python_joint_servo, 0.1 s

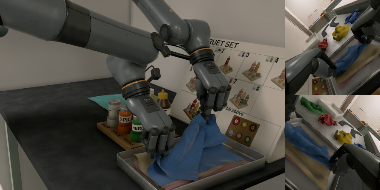R joints 76 21 -86 69 -130 79 -73, 575 24 55, -6 5 -100, 82 -57 -8, 0, tips 16 42 122, 24 54 123, 6 45 63, -14 43 56. L joints 80 57 -101 85 102 -25 -8, 666 179 106, -1 3 -100, -70 72 3, 0, tips 13 -41 124, 24 -50 125, 6 -45 64, -14 -43 56. Torso joints 709. Base. Camera 749 -626 390, -29 91 -28, 95 31 1
right.servo_j([1.320, 0.373, -1.505, 1.212, -2.267, 1.372, -1.270])
right.gripper.move(0.000)
right.move_thumb(0.016, 0.042, 0.122)
right.move_index(0.024, 0.054, 0.123)
right.move_middle(0.006, 0.045, 0.063)
right.move_ring(-0.014, 0.043, 0.056)
left.servo_j([1.404, 0.999, -1.767, 1.492, 1.773, -0.432, -0.137])
left.gripper.move(0.000)
left.move_thumb(0.013, -0.041, 0.124)
left.move_index(0.024, -0.050, 0.125)
left.move_middle(0.006, -0.045, 0.064)
left.move_ring(-0.014, -0.043, 0.056)
torso.move(0.709)
base.move(0.000, 0.000, 0.000)

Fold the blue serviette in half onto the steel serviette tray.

right.servo_j([1.321, 0.374, -1.505, 1.213, -2.266, 1.373, -1.271])
right.move_thumb(0.019, 0.056, 0.116)
right.move_index(0.023, 0.040, 0.117)
right.move_ring(-0.013, 0.043, 0.056)
left.servo_j([1.409, 1.005, -1.764, 1.498, 1.774, -0.438, -0.136])
left.move_thumb(0.019, -0.059, 0.117)
left.move_index(0.023, -0.033, 0.117)
left.move_middle(0.006, -0.045, 0.063)
left.move_ring(-0.013, -0.042, 0.057)
